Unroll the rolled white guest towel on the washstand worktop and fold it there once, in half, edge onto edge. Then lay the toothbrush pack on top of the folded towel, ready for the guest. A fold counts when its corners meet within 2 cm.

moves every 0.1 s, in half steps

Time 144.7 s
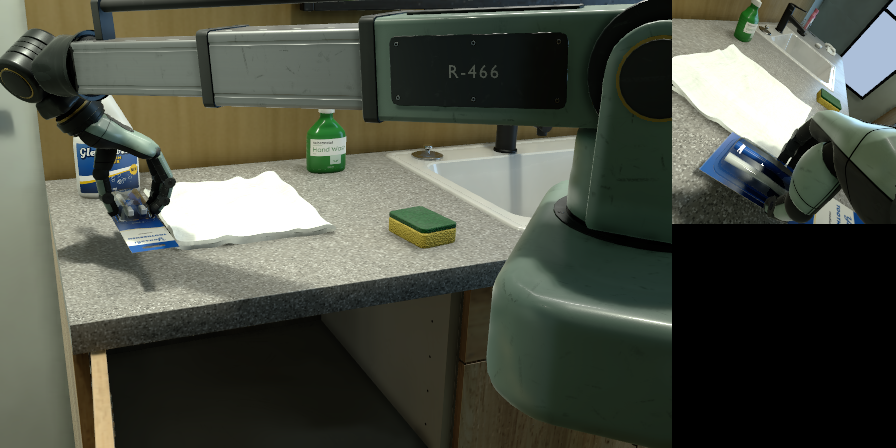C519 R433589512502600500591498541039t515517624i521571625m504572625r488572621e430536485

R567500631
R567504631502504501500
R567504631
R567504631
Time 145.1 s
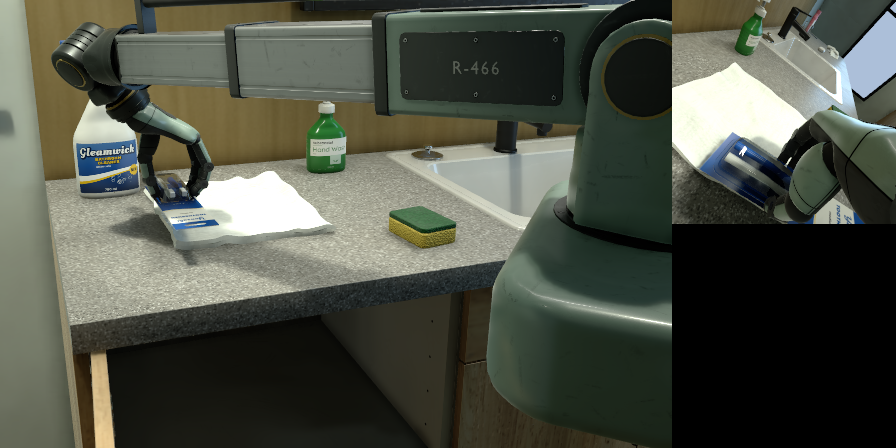C519 R442589530501600500592499540039t515517624i521571625m504572625r488572621e438536503

R569506632500502500500
R566508629500502500500
R558522614
R547538592502502499500
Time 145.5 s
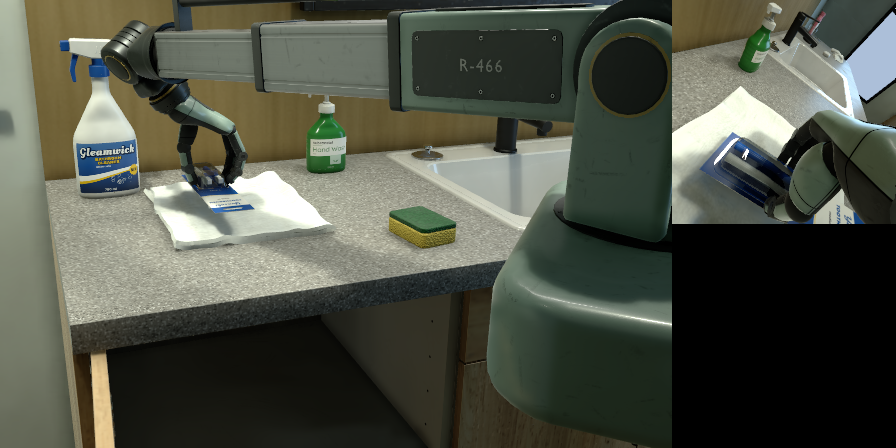C519 R454590554501600500592499539039t515517624i521571625m504572625r488572621e447538522

R530552559
R517558532
R507542512
hold
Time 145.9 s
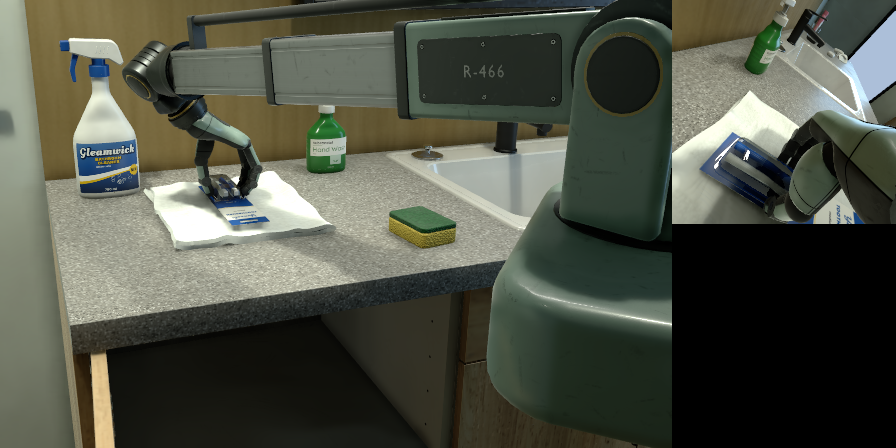C519 R458599562502600501592498538039t515517624i521571625m504572625r488572621e450545529

hold
Rt500509499r499500500
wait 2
Rt500505500i500498500m500499500
Rt501500500i500500501m500500501r501500500
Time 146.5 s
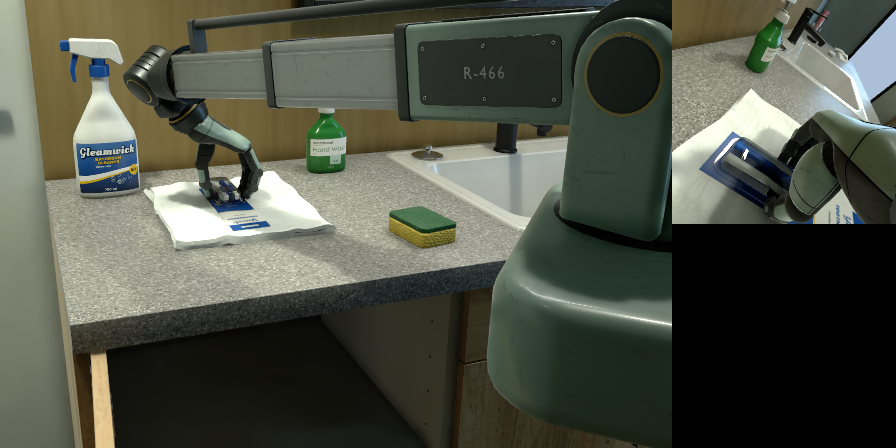C519 R458600562502600501592498538039t515517625i521571625m504571625r487572621e450546529

Rt500499500i500501500m500501500r501501500
hold
Rt500499500i500501500m500502500r500502500
Ri500502500m500502500r500502500
Rt500495500i500506500m500506500r500505500
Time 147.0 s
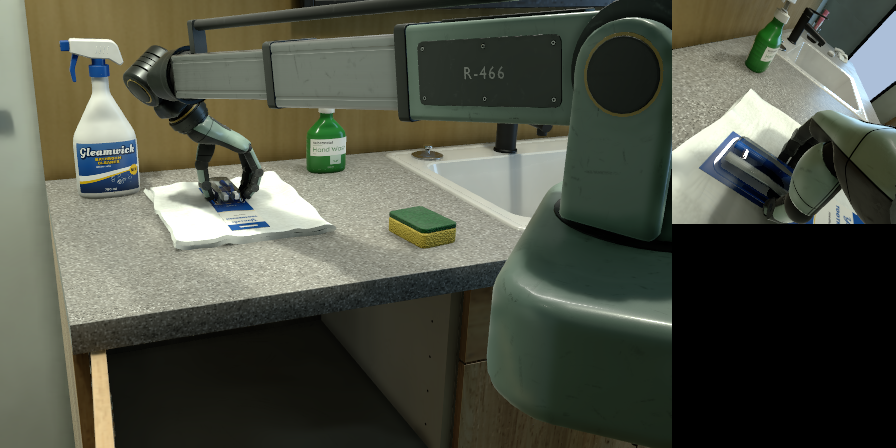C519 R458600562502600501592498538042t515515625i521573626m504573625r488574621e450546529

Rt500491500i500512500m500512500r500509500
Rt499487500i500513500m500517500r500512500
Rt500488499m500512500r500510500
Rt500495500m500504500
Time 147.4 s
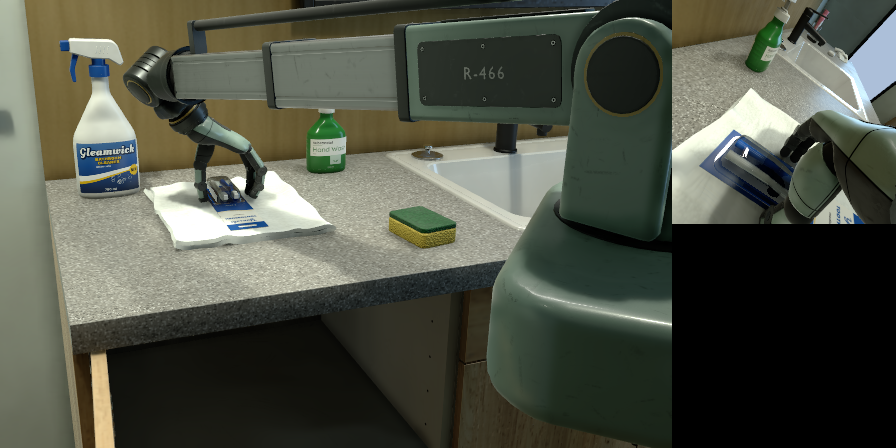C519 R458600562502600501592498538069t515503624i521586626m504589625r488586621e450546529

Rt500502500m500499500
R500488500t500505500m500498500
R500468500
R502440492
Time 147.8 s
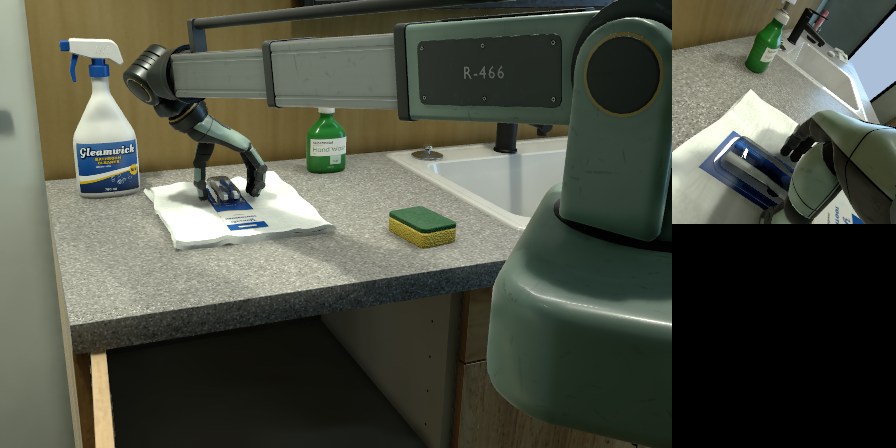C519 R458599562502600501592498538067t515506624i521587625m504588625r488588621e450545529

R508414480
R514400460
R522398440
R529404425
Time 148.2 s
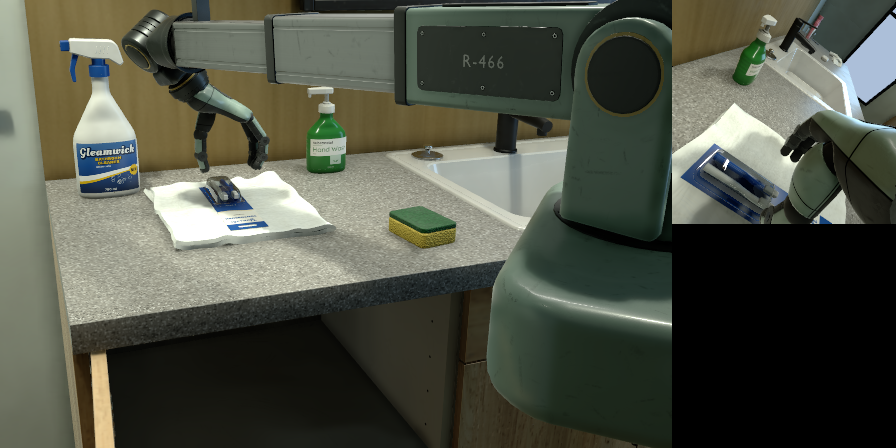C519 R459586558502600501592498538066t515506624i521587625m504588625r488588621e452532524

R532412416
R530420421
R525434432
R518452453
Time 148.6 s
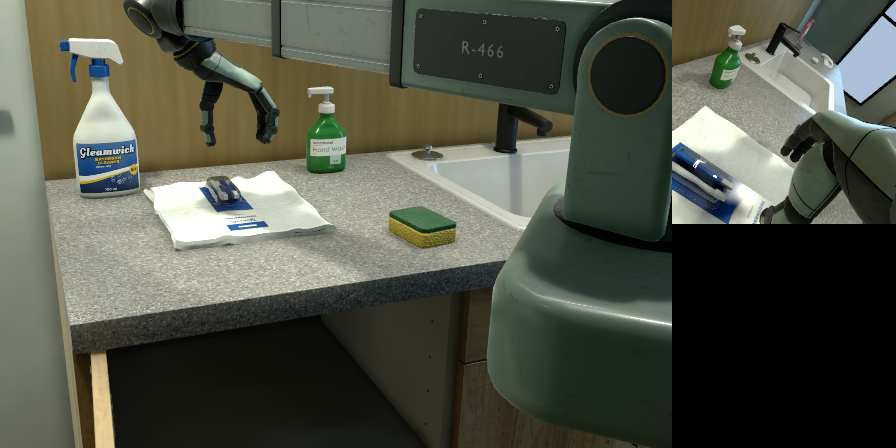C519 R465571544502600501592498538066t515506624i521587625m504588625r488588621e458521512

R510472474
hold
hold
hold
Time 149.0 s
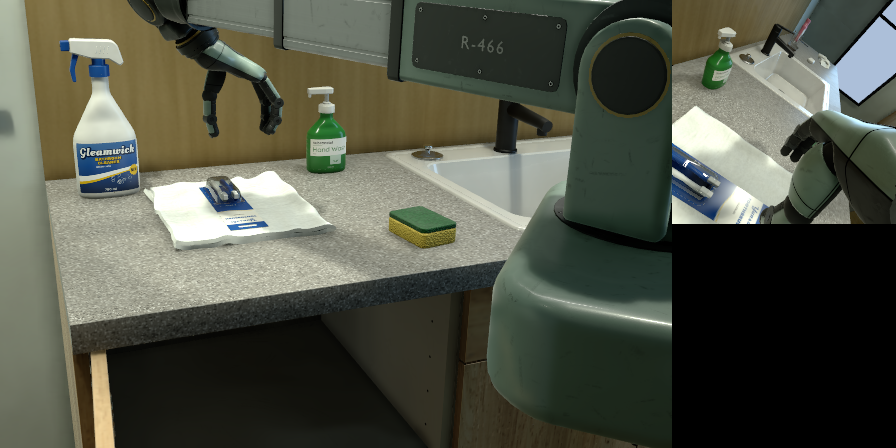C519 R466567541502600501592498538066t515506624i521587625m504588625r488588621e459518509

hold
R500500500
hold
hold
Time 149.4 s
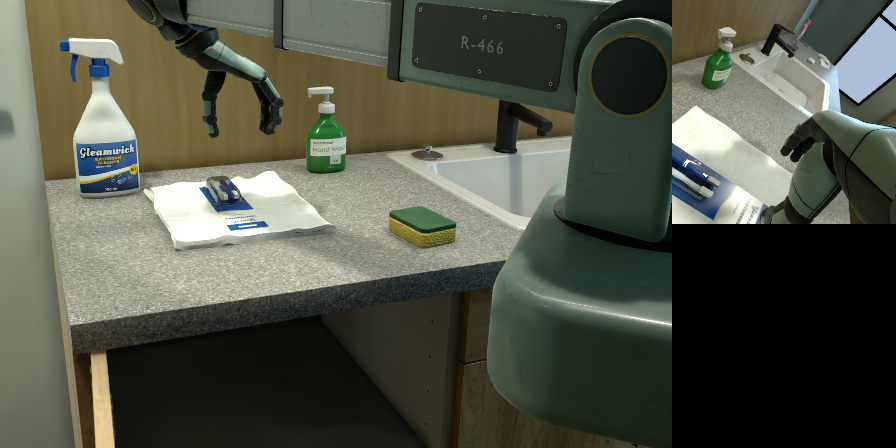C519 R466567541502600501592498538066t515506624i521587625m504588625r488588621e459518509

hold
hold
hold
hold
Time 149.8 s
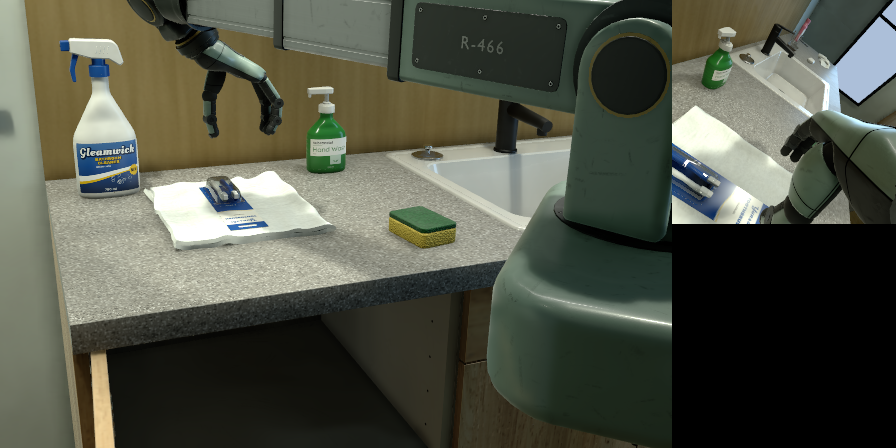C519 R466567541502600501592498538066t515506624i521587625m504588625r488588621e459518509

done
